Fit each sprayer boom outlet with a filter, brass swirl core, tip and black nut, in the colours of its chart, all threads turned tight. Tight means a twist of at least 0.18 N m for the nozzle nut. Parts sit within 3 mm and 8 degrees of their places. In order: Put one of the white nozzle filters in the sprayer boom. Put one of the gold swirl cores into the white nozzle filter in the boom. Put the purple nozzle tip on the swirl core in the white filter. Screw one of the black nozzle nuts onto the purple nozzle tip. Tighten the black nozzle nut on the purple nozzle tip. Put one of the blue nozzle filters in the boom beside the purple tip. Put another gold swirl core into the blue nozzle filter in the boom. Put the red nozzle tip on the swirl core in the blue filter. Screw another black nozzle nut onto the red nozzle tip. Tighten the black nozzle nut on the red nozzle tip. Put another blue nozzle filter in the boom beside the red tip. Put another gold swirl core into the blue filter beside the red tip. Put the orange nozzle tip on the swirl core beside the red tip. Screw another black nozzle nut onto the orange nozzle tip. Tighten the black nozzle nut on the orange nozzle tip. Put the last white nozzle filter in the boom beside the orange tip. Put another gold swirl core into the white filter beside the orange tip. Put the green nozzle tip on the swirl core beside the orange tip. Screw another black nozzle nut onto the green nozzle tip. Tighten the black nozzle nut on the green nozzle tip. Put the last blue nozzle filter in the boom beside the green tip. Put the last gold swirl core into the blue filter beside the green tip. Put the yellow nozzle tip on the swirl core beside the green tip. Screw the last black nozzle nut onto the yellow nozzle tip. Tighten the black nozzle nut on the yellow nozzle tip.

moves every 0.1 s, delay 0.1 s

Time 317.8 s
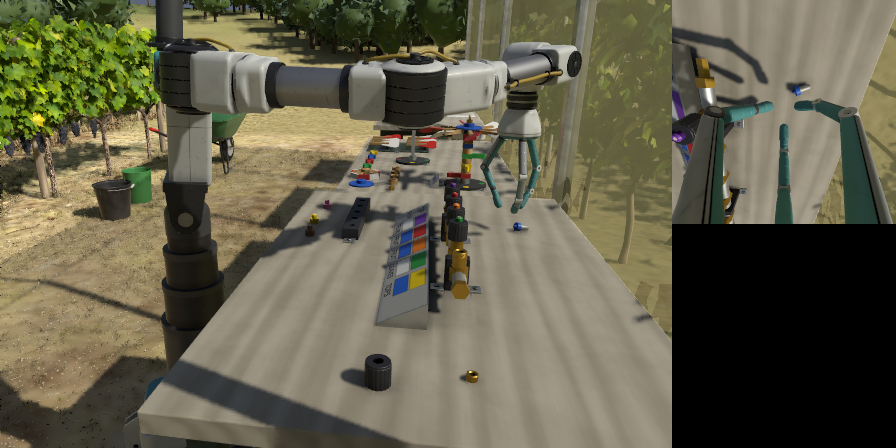C518 R594580522500600500585500447037t500475699i522512700m479512700e528516462

R505505507500475500500
R505505507500475500500
R504504507500475500500
R504504507500475499500
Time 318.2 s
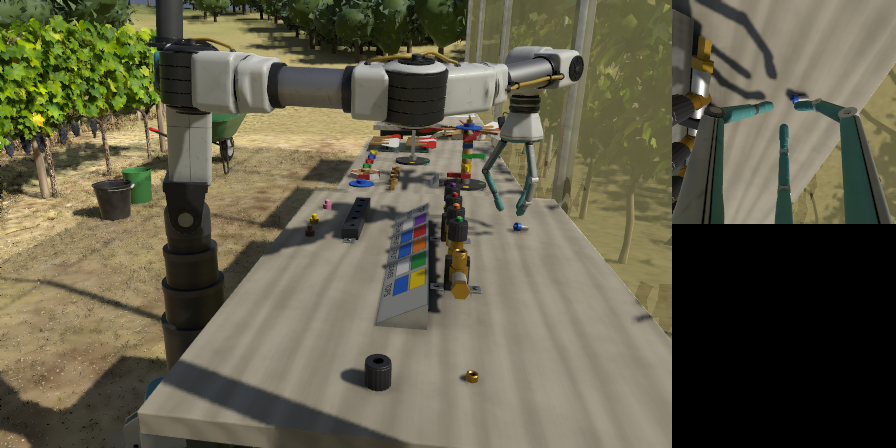C518 R596582524500600500595500470037t500475699i522512700m479512700e529516465

R504504507500475499500
R504505506500475500500
R503504506500475500500
R502503505500477500500
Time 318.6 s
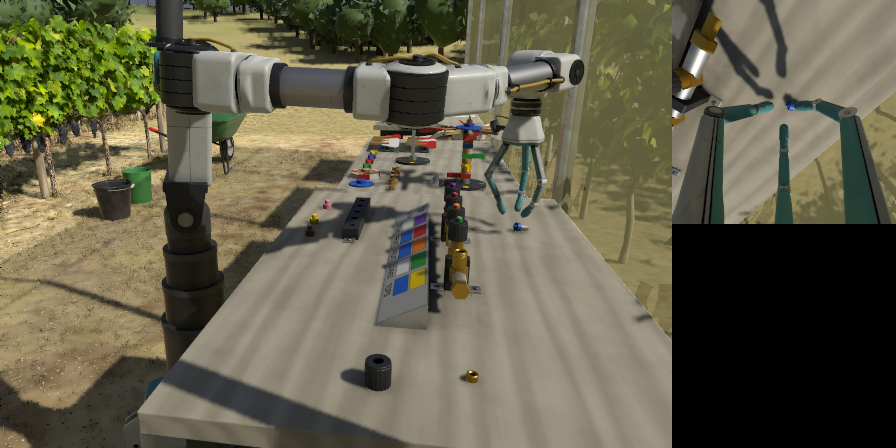C518 R598584527500600500600500501037t500475699i522512700m479512700e530516468

R500501503500483499500
hold
hold
hold
